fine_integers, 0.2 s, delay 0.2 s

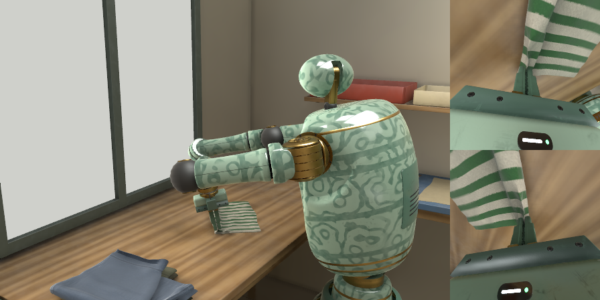R 652 -118 25, -15 -12 -98, 77 61 -19, 2. L 483 90 25, -17 -13 -98, -77 -61 21, 2. Base. Camera -359 1364 685, 52 -82 -25, -85 -53 -1
65160,-11833,2488,-13309,-27463,2701,246,48339,8988,2516,26575,-12834,-1428,248,0,0,0

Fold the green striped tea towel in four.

65355,-11692,2516,-13315,-27463,2693,1746,48398,9069,2577,26654,-12874,-1366,1748,-4,4,3
